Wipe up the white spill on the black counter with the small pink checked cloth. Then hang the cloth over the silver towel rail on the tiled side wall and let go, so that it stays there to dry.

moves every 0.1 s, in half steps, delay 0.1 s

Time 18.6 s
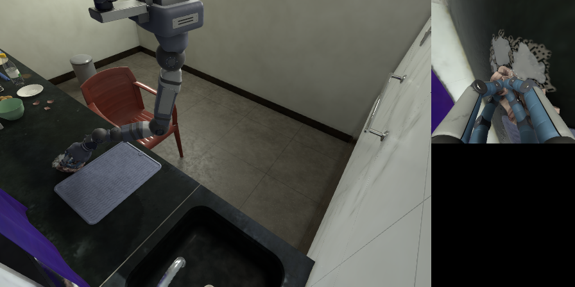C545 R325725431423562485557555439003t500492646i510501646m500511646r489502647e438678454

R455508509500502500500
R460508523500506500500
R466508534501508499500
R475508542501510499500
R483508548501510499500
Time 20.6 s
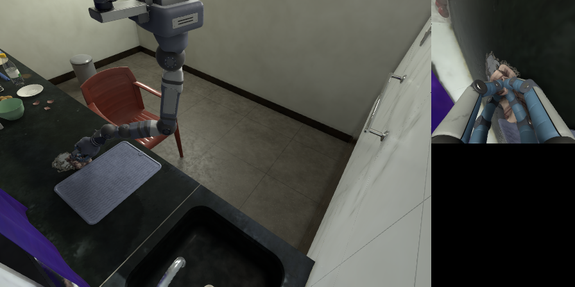C545 R333725440422562488554555436003t500492646i510501646m500511646r489502647e449680457

R484508453501492499500
R473508462499492499500m500463469
R465508470
R458506483
R455506494501500499500
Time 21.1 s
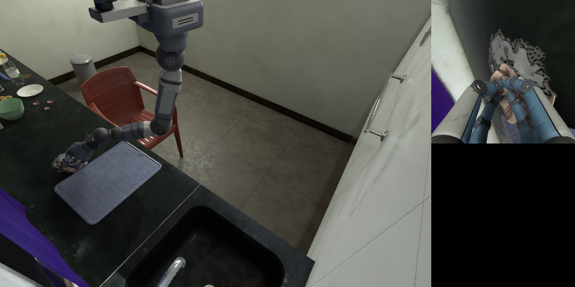C545 R326725432423562484556555438003t500492646i510501646m500512646r489502647e439678455

R455508509501504499500
R460508514
R479506513
R494508508
R501508504
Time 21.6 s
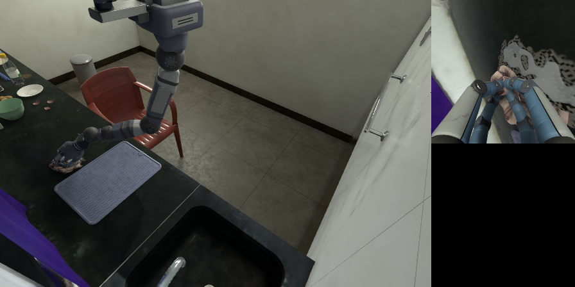C545 R317725434423562486556555438003t500492646i510501646m500512646r489502647e431676454

hold
R503504503
R507482504
R511454508501502501500
R517430511501502501500t500527480i464499471m500465472r540498468
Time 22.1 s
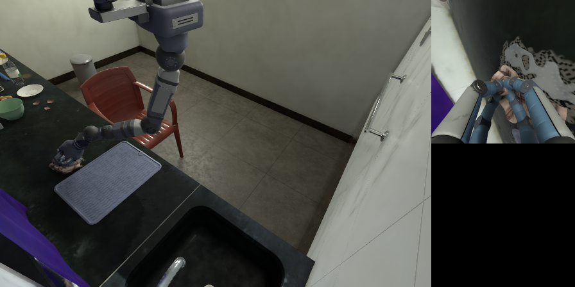C545 R319720435423562487555555437004t500492646i510501646m500512646r489502647e433677454

R524420513500502500500t500523484i469499477m500470478r534498474
R534420520500504500500t500526482i466499474m500467475r538498471
R544420527500504500500t500528479i463499469m500464471r541498466
R551424531500506500500t500529478i462499467m500462469r542498464
R547432532500506500500
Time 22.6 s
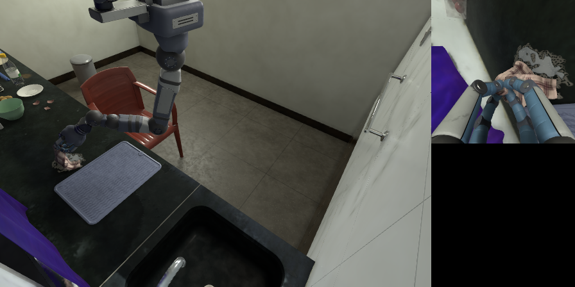C545 R329699441422562489553555435004t500492646i510501646m500512646r489502647e441679456

R526470520
R500514508
R480548494t500527480i464499471m500465472r540498468
R470562487500498500500t500522485i471499479m500471480r533498476
R466564483t500516490i479499486m500479487r525498484
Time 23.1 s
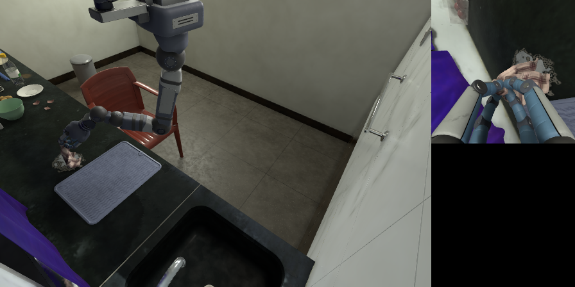C545 R328703442422562490553555435004t500492647i510501646m500512646r489502647e442679456

R467564485500498500500t500519488i475499483m500475484r529498481
R472562486t500522485i471499479m500472480r533498476
R472558489500498500500t500525483i467499475m500468476r536498472
R473554487t500527480i464499471m500465472r539498468
R473546487500498500500t500529478i462499467m500462469r542498464
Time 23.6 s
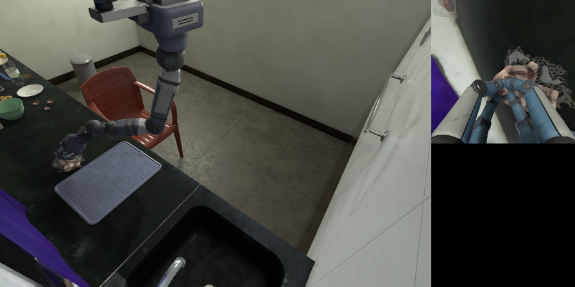C545 R320719438423562489554555436004t500492646i510501646m500512646r489502647e435677455

R475538489
R479530490
R487516493t500527480i464499471m500465472r540498468
Rt500523484i469499477m500470478r534498474
Rt500526481i466499473m500467474r538498470
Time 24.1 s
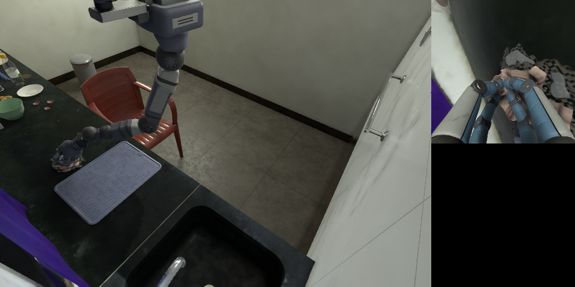C545 R315725436423562488554555436004t500492647i510501646m500512646r489502647e429675454

Rt500528479i463499469m500464471r541498466
Rt500529478i462499467m500463469r542498464
R500508511
R496508530500506500500
R494508545500510500500
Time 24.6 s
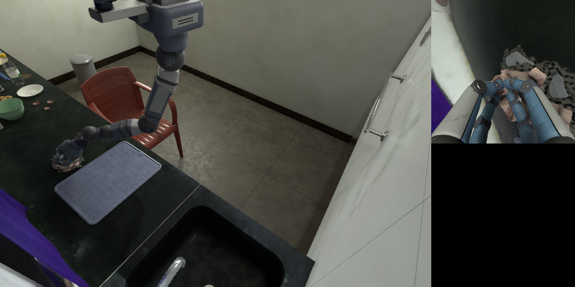C545 R315725438422562489553555435004t500492646i510501646m500512646r489502647e429675454

R500508554501510499500
R513508552503510500500
R527508549503510500500
R540508540501508499500
R548508531
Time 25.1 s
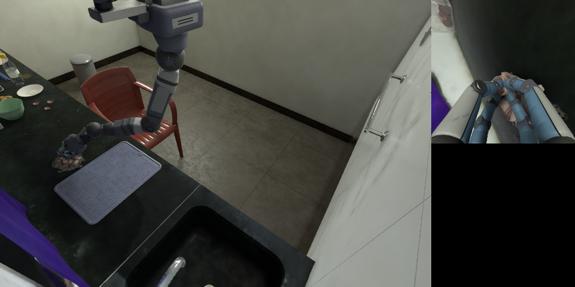C545 R318725450421562496547555431004t500492646i510501646m500512646r489502647e433677457

R555508518501502499500
R558506507
R557506491501498499500
R552508479501494499500
R545506469500492497500
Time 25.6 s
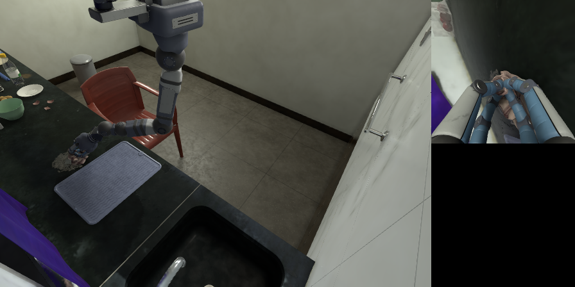C545 R332725450422562495548556432003t500492646i510501646m500511646r489502647e447680458

R537506460499490499500
R524506453500488500500
R513506448501488499500
R500506446501488499500
R489506449499490499500
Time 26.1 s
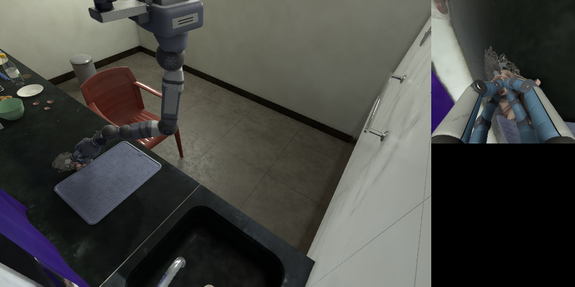C545 R335725439422562488554556437003t500492646i510501646m500511646r489502647e449680457

R477506455499492499500
R467506462501494499500
R458506472501496499500
R452506483
R450506496500500500500
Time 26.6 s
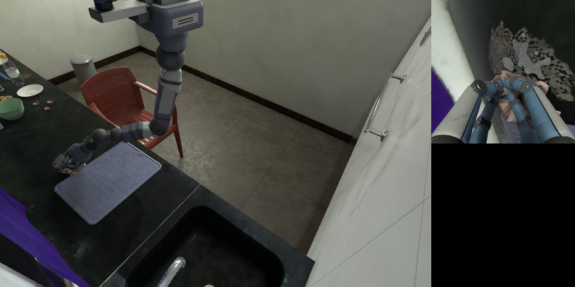C545 R325725430423562484558555439003t500492646i510501646m500512646r489502647e438678454

R452506509500504500500
R455506523500506500500
R460506534501508499500
R470506541501510499500
R480506548500510500500
